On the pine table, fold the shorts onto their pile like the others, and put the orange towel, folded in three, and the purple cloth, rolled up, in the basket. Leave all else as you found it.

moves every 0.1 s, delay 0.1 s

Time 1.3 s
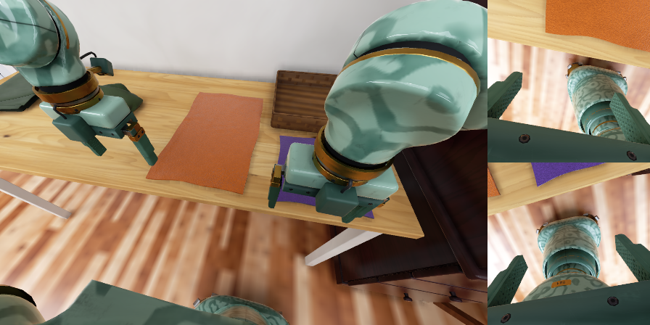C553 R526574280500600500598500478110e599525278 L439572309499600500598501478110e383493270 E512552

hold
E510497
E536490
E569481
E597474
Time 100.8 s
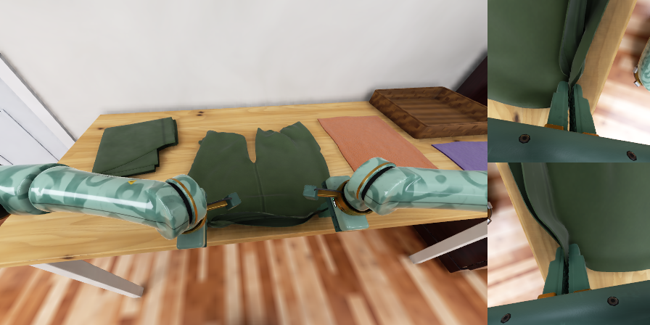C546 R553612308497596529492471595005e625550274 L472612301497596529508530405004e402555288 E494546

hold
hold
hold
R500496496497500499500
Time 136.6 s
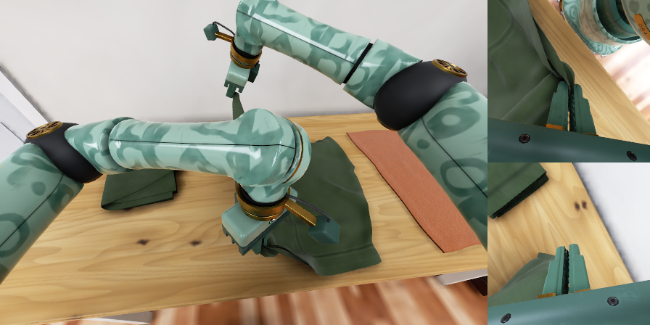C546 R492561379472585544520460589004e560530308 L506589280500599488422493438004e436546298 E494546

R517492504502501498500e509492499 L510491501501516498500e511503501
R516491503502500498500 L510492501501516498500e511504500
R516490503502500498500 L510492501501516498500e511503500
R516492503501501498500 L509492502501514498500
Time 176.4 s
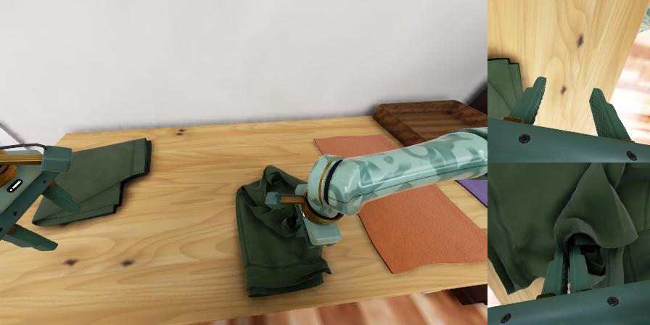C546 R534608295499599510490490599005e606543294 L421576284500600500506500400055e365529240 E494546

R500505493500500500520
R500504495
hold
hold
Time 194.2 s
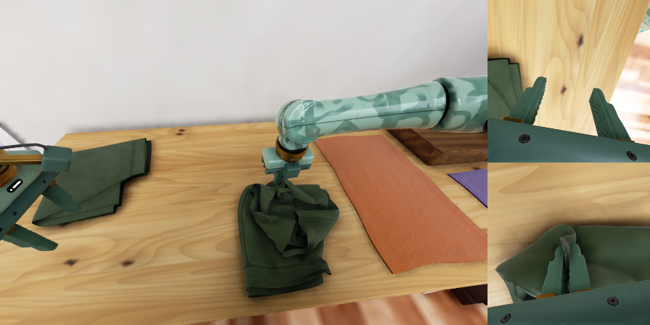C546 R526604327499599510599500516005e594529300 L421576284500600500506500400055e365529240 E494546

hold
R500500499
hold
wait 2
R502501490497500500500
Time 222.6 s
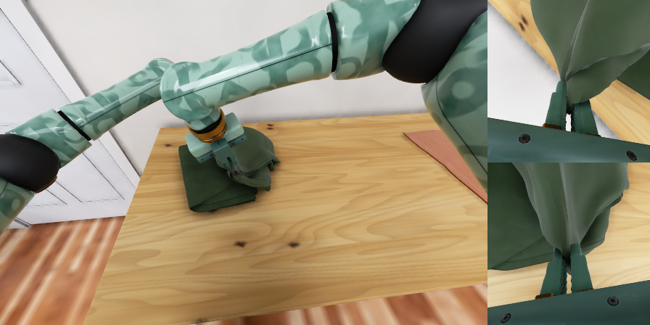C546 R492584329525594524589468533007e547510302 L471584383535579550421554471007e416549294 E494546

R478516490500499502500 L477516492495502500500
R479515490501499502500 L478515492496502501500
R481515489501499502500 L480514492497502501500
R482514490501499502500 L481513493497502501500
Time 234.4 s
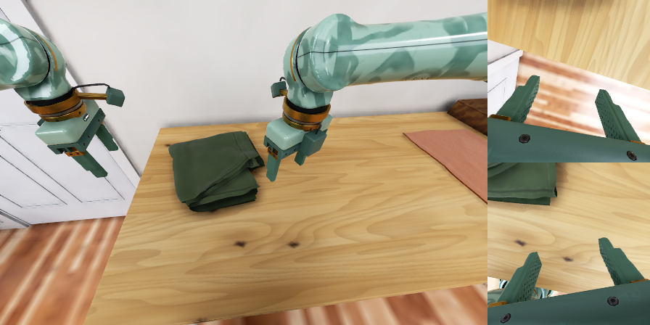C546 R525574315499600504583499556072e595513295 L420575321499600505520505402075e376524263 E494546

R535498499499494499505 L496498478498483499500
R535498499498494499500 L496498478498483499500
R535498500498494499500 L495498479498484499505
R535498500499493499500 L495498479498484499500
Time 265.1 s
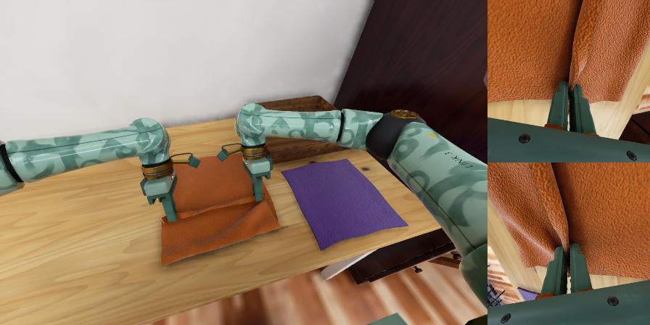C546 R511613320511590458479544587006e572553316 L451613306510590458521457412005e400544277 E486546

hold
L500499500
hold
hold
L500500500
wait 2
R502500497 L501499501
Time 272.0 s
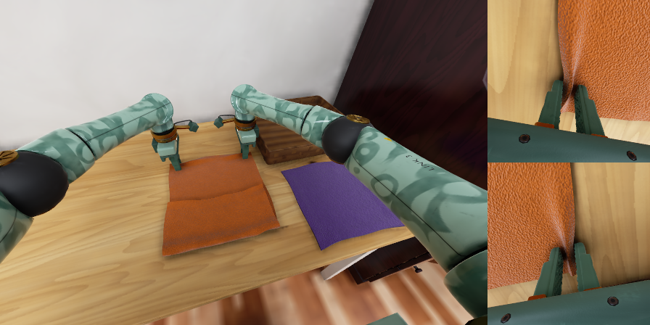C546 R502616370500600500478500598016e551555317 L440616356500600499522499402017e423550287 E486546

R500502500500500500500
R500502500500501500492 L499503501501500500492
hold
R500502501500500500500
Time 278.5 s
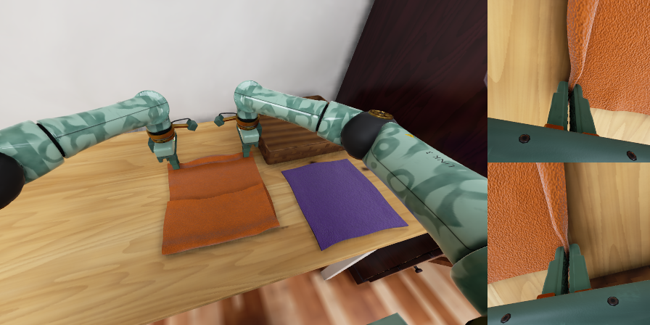C546 R503610364499600505478495597004e561553317 L441610351499600505522505403005e412544284 E486546

R506478476505500501500 L505479476504500501500
R506479476505500501500 L505478476505500501500
R506479476504500500500 L505479476505500501500
R507479476504500500500 L504479476504500501500
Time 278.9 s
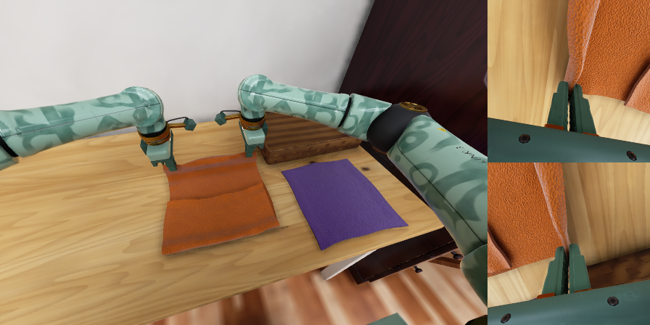C546 R505602355497599512478488597004e572549317 L444601342497599512522512403005e402537279 E486546

R507479476505500501500 L504479476504500501500
R506480476505500501500 L505480476505500502500
R506486475504500501500 L505486475505500502500
R506492475504500501500 L505492474504500501500
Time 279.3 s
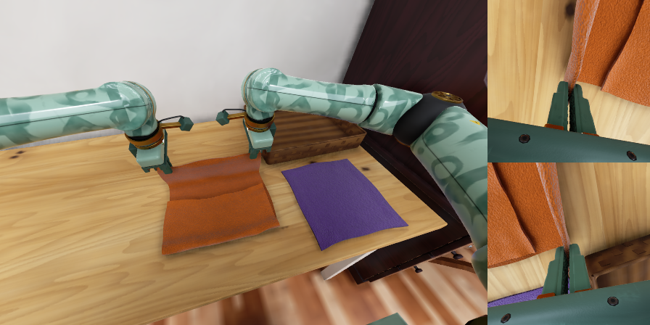C546 R507593345496598519478480596004e580543315 L446593332496598519522520404005e395530273 E486546

R507496474504500501500 L505496474504500501500
R507497474504500501500 L505497474504500501500
R506503475504500500500 L506503475504500501500
R506509478503500500500 L505509477503500501500
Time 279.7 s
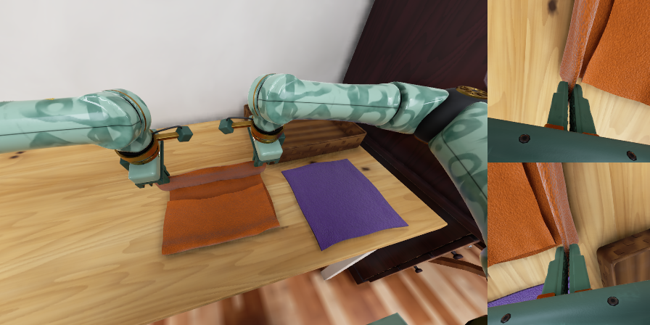C546 R510591335494597525479474594004e586541313 L448591321494597525521526406005e391526269 E486546

R506512479503500500500 L505512479503500501500
R506512479503500501500 L505512479503500501500
R506512479503500501500 L505512478503500501500
R506513479503500500500 L505512479503500501500
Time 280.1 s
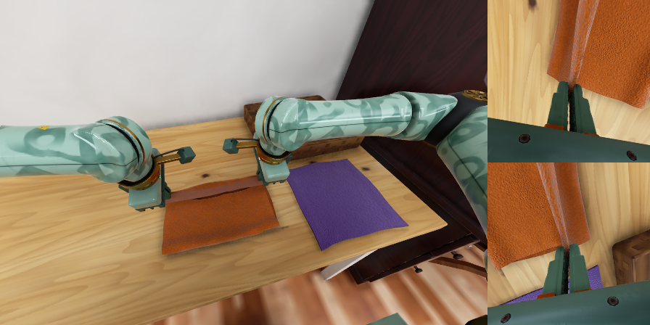C546 R512595325493595530479469593004e589543312 L451595312493595530521531407005e390527268 E486546

R505513481503500500500 L504512481
R505512483 L504512483501500500500
R505512484501500500500 L504512484501500500500
R505513484501500500500 L503513484502500500500
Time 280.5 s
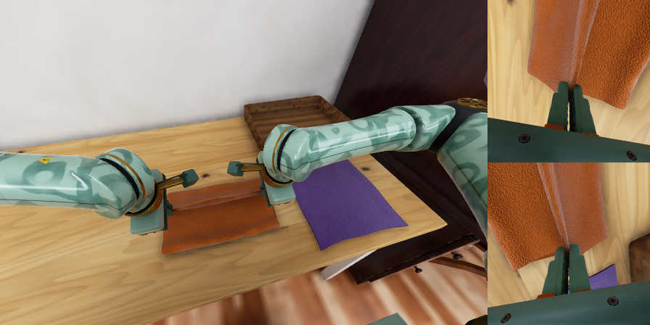C546 R514600317492594533479466592004e590546312 L453600304493594533521534408005e390529269 E486546

R504513485 L503513484
R505513484501500500500 L503513483501500501500
R505512484502500500500 L504512484501500501500
R505511486 L504511485
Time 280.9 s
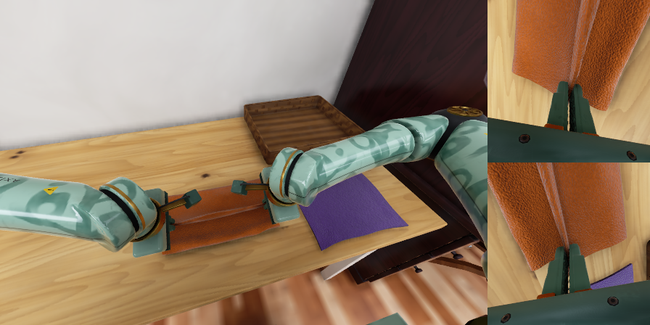C546 R516606311492594534479465591004e590549311 L454606297492593535521536409005e391533270 E486546

R503507491 L502507490501500500500
R501503496
hold
L499500500
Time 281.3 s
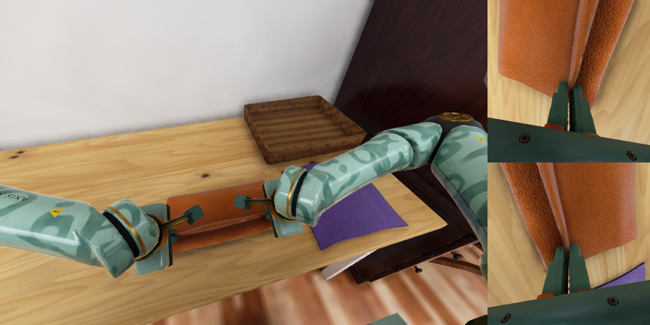C546 R517609307491593536479463591004e590551311 L455609293493593536521537409005e392535271 E486546

hold
R500499500500501500511 L500499499500500501510
R501498498 L500498497499500501500
R501497496499500499526 L500498496498500500520
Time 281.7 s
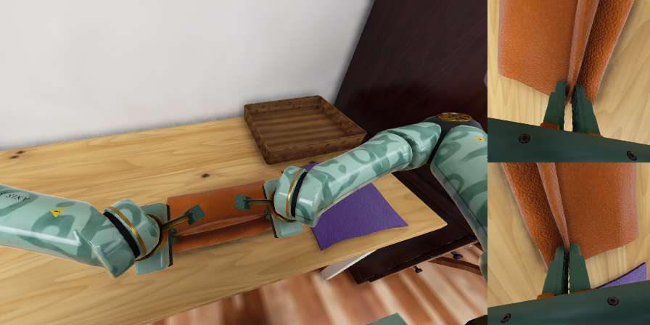C546 R517609307492593535480464591015e590552311 L455609293492593536520537409015e392535271 E486546

R501497495498500499500 L501497496498500499500
R500497496498500499511 L501497496498500499511
R501497495498500499500 L502497495498500500500
R501496495497500500511 L502496495497500500512
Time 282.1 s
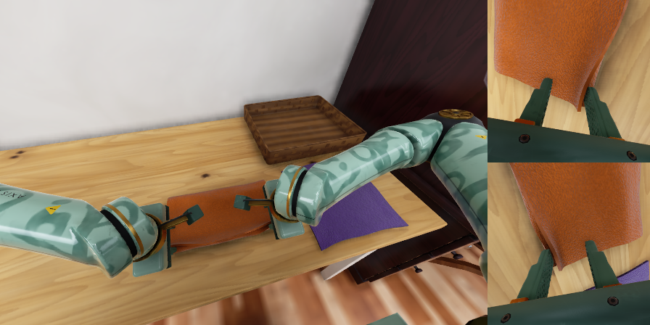C546 R517608305493594533479466592041e589550312 L456608291493594533521534408041e392534271 E486546

R501496494497500500500 L501496495497500500500
R501496495497500499512 L501496495497500499511
R500497494 L501497494497500499500
R500497496498500500500 L501497496
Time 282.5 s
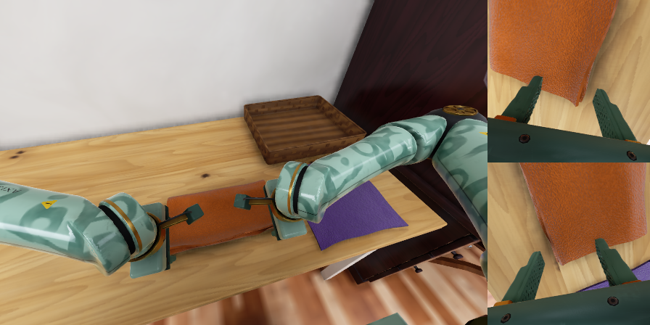C546 R517607303494595529479470593064e589549312 L456607289494596529521530407064e392532271 E486546

hold
L501499499
R500500499
hold
R500502499498500499494 L500503499498500500494
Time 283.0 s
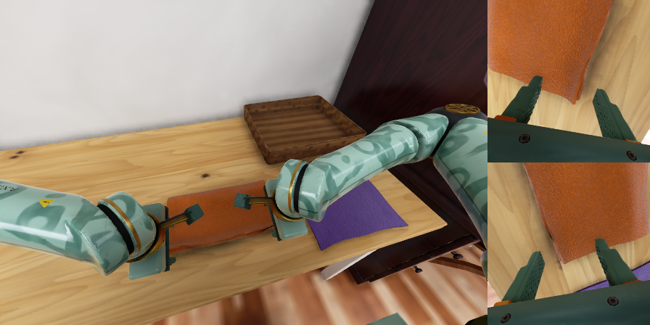C546 R517606302493596528479471594064e589548312 L457606288494596528521529407064e392531271 E486546

R499507498495499498500 L502508498495500499500
R499511497492500498489 L503511498492500498493
R499513497492500498500 L503512498491500498500
R499511498493500499500 L502511499493500498500
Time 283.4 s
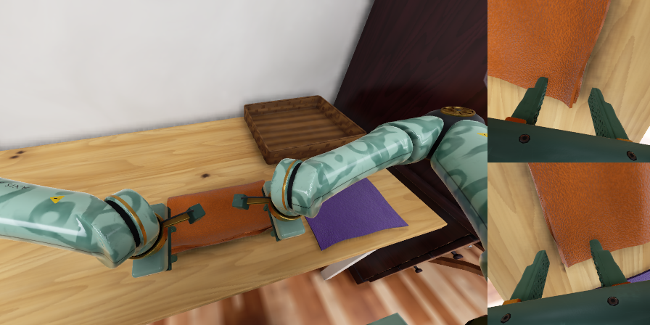C546 R517609301495598521478478595052e589549312 L457609288495598522521522405052e392533271 E486546

R500510498495500499500e501511498 L501510499496500499500
R500508499 L500509499497500499500
R500508500498500500500 L501508500
R499506500 L500506500499500500500
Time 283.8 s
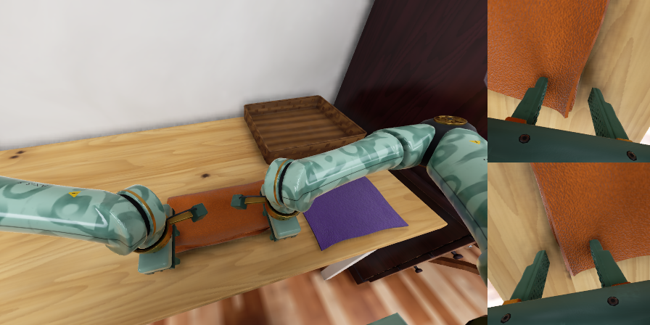C546 R517614301497599514478486597052e589553311 L458614288497599514522514403052e392537271 E486546

R500503499
L500501499
hold
hold
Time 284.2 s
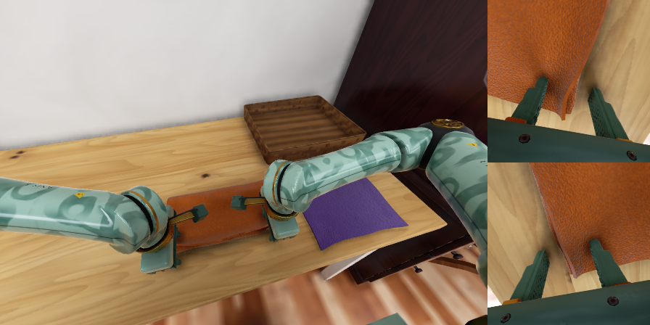C546 R517615301497599513478487597052e589555311 L458615288497599513522514403052e392538272 E486546

R500500501501500500491 L500500501500500500491
R499500503501500500484 L499500503501500500484
R499500504502500500500 L499500504502500500500
R499500504502500500493 L499501504502500501490
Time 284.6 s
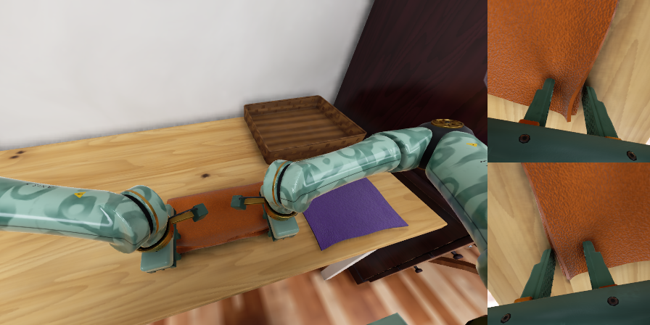C546 R517615302497599514478486597036e589555311 L457615289497599514522515404036e392538272 E486546

R499500504503500501500 L499501504503500501490
R499501504504500501490 L499501504504500501494
R499501504505500501490 L499501504505499501500
R499500504505500501493 L499500504506500501490
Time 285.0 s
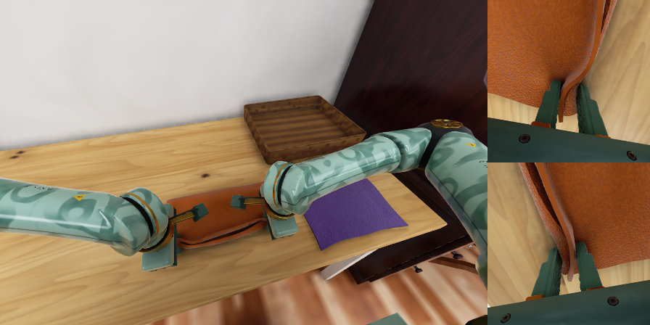C546 R516615303496598519478480596020e589555311 L457615290495598519522520404021e392538272 E486546

R499500505506500502500 L499500504506500501490
R499500505507500502493 L498501505506500501493
R499500504506500501500 L498501504506500501500
R499501503504500501500 L498501503505499501500
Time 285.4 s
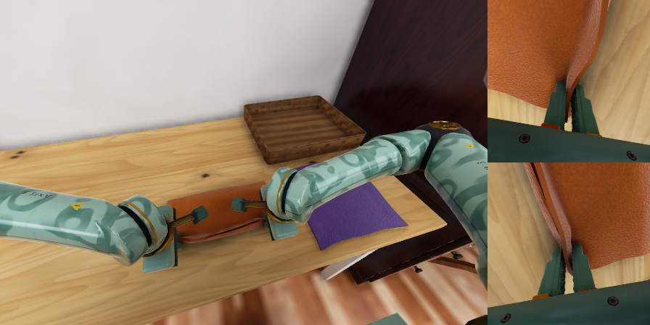C546 R516615305493596528479471593010e589555311 L457615292494596528521528406009e392538272 E486546

hold
R500501501501500500500
L499501501500500501500
R500500501501500500495
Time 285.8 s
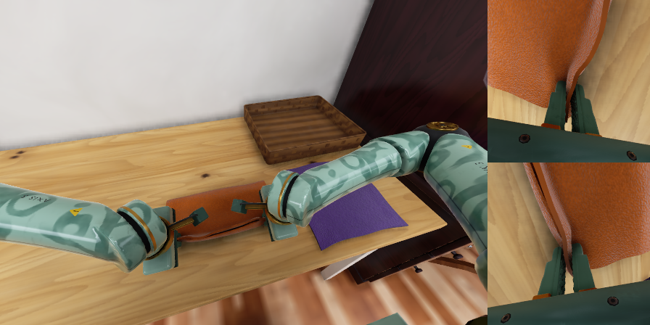C546 R516615306493595530479469593010e589556311 L457615292493595531521531408009e393539272 E486546

hold
hold
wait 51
R500497503 L499497503
R499492506 L498492506
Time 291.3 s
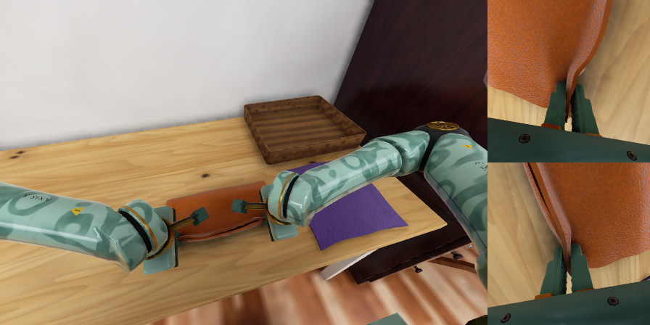C546 R516614306493595531479468592007e589556311 L457614293493595531521531407008e393538273 E486546

R499489507 L497489507
R499488507 L498488507
R499488507 L498488506
R498487508 L498487507
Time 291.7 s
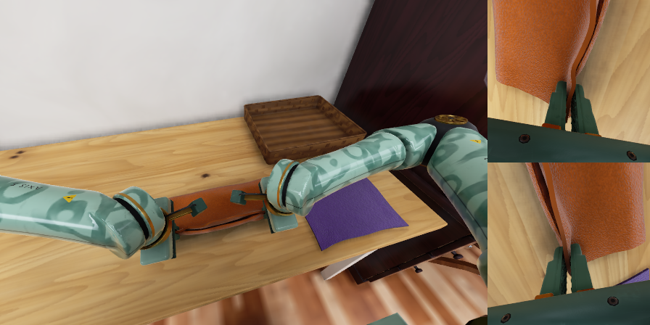C546 R515610309493595531479468593007e589553311 L456610295493595531521531407008e392535272 E486546

R497481512 L497482512
R496475517499500499500 L496476518
R495472520 L495473521499500500500
R495472521 L495472521
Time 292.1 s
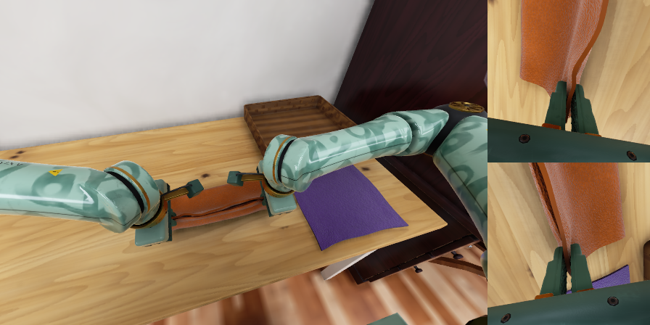C546 R514601315493595530479470593007e589547312 L455602301493595530521531407008e391530270 E486546

R495473521 L495472521499500500500
R495473521500500500500 L495472521
R495474520 L495474520
R495475521501500501500 L495475521501500501500
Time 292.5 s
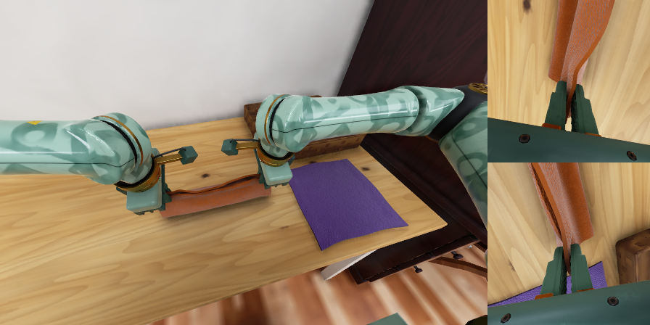C546 R512590324494596529479470593007e588540313 L453590310494596529522529407008e391524268 E486546

R495476521502500501500 L495476521502500501500
R496476521 L495476521502500501500
R495476520502500500500 L495477520
R495477518 L496478519502500501500
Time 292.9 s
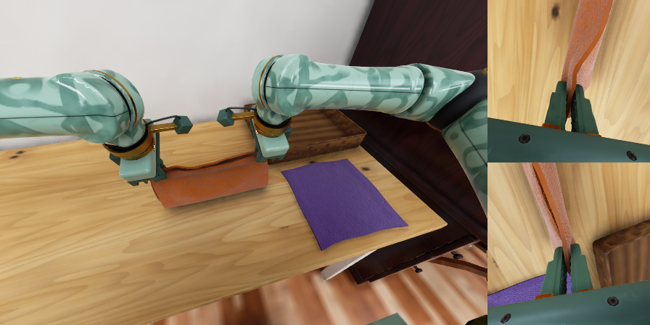C546 R510580333493595530479469593007e587535313 L450580319493595530521531407008e392519268 E486546

R497485512 L497486512
L499494504501500500500
hold
hold
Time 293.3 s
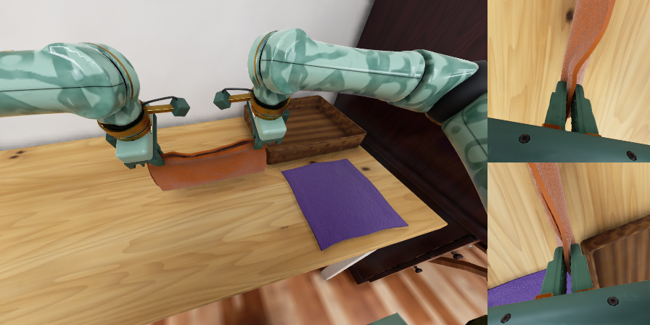C546 R509575337493595531479468592007e585532313 L449575324493595531521532408008e393517268 E486546

hold
hold
hold
hold
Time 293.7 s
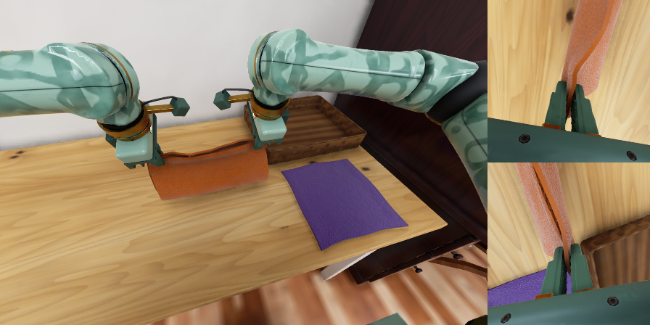C546 R509575337493595531479468592007e585532313 L449575324493595532521532408008e393517268 E486546

hold
hold
hold
hold
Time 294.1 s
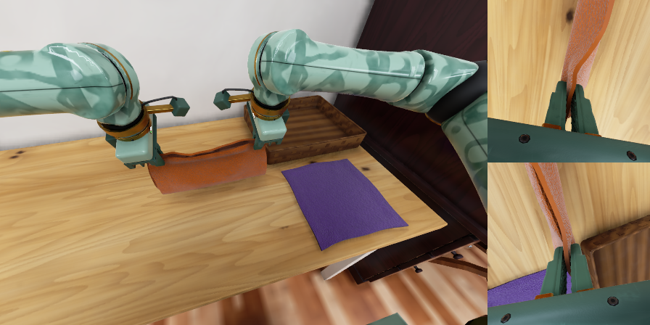C546 R509575337493595531479468592007e585532313 L449575324493595532521532408008e393517268 E486546

hold
hold
hold
hold
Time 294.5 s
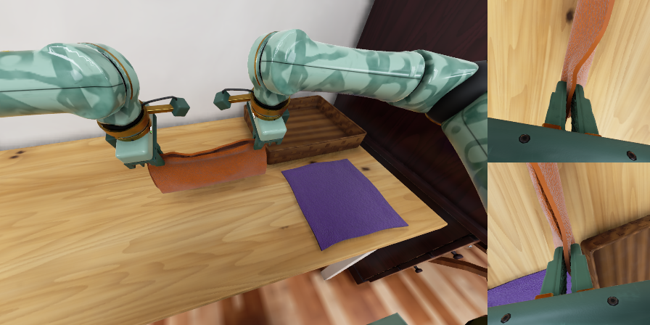C546 R509575337493595531479468592007e585532313 L449575324493595532521532408008e393517268 E486546

hold
hold
hold
hold
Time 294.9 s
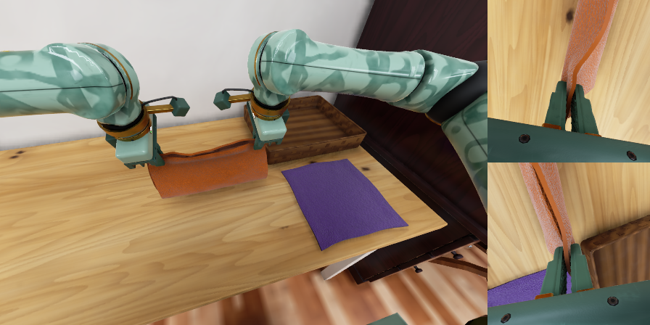C546 R509575337493595531479468592007e585532313 L449575324493595532521532408008e393517268 E486546

hold
hold
hold
hold
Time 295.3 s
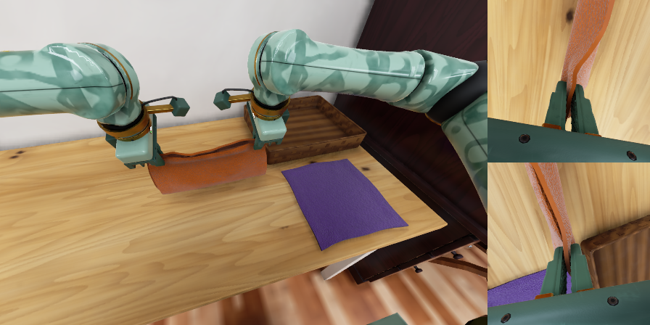C546 R509575337493595531479468592007e585532313 L449575324493595532521532408008e393517268 E486546

hold
hold
hold
hold
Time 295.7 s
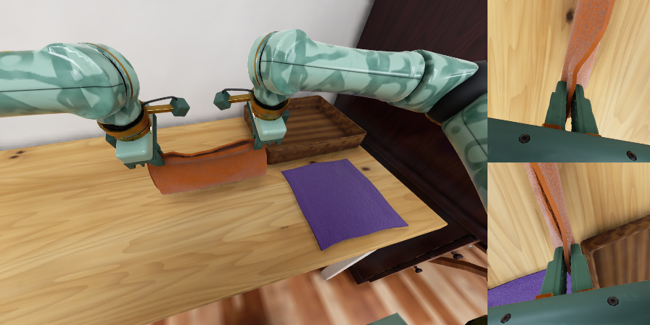C546 R509575337493595531479468592007e585532313 L449575324493595532521532408008e393517268 E486546

hold
hold
hold
hold
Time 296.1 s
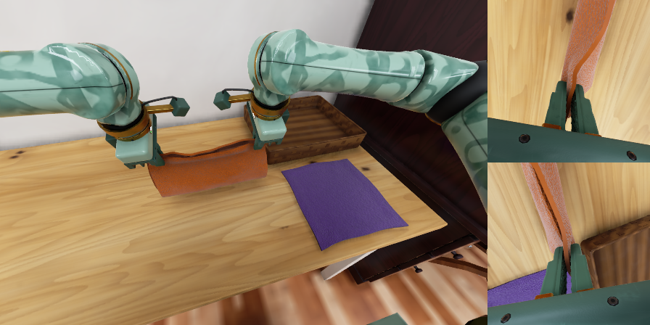C546 R509575337493595531479468592007e585532313 L449575324493595532521532408008e393517268 E486546

hold
hold
hold
hold
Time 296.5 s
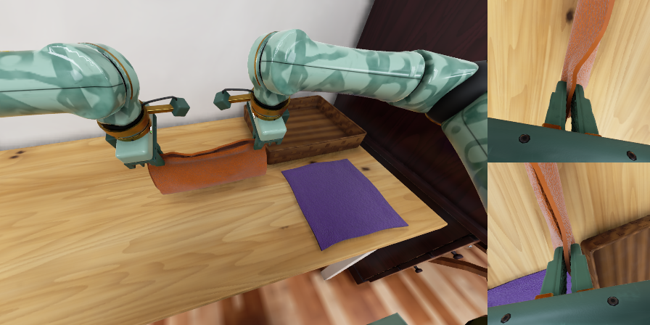C546 R509575337493595531479468592007e585532313 L449575324493595532521532408008e393517268 E486546

hold
hold
hold
hold
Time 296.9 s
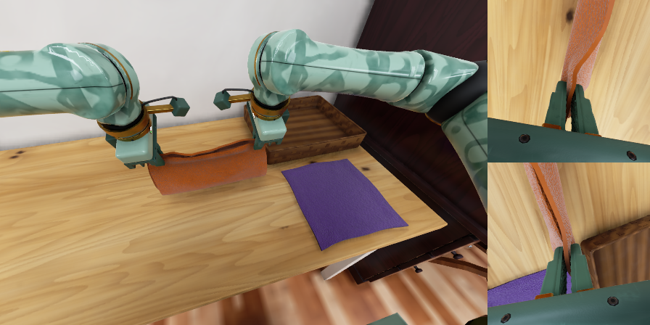C546 R509575337493595531479468592007e585532313 L449575324493595532521532408008e393517268 E486546

hold
hold
hold
hold
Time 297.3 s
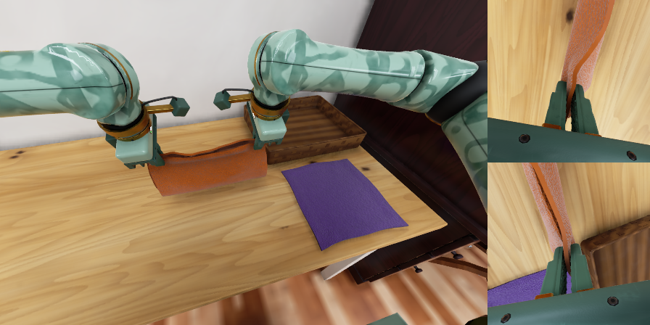C546 R509575337493595531479468592007e585532313 L449575324493595532521532408008e393517268 E486546

R498489509503500501500 L498490509502500501500
R496479518505500501500 L496479518504500501500
R495474523506500501500 L495474523506500501500
R495474523506500502500 L495474523506500502500
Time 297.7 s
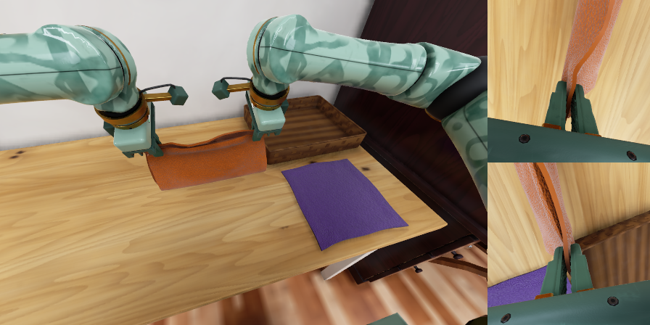C546 R508570342492593535479464591007e584530313 L448569329492593535521536409008e394516268 E486546

R495474523506500502500 L495475522506500502500
R496476524506500502500 L496476523506500501500
R499484530506499502500e496505502 L501484528506499501500
R504493537507498502500e498515503 L506493533507497502500
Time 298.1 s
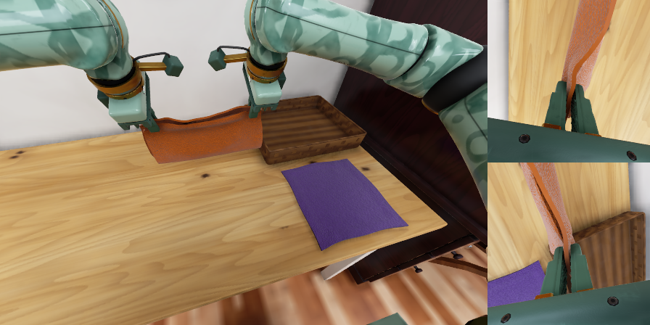C546 R506560352490590542480457588007e581527314 L446560339490590542520543412008e396514269 E486546

R507498542507497502500 L510499536507497502500
R508498543508497502500 L510499536507497502500
R506498542508497503500 L509499535507497502500
R506498541508497503500 L510498535508497502500
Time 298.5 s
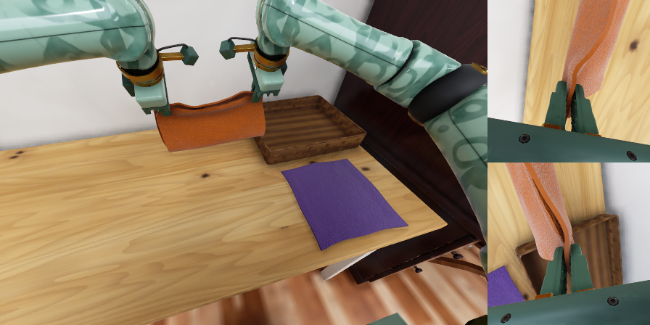C546 R508559370486586550477448583007e580533315 L450559354486586549522551417008e405515276 E486546

R507498542508497502500 L511499535508497502500
R507498543508497502500 L510498535508497502500
R507498542508497503500 L510498535508497502500
R507497542508497503500 L510498536508497502500
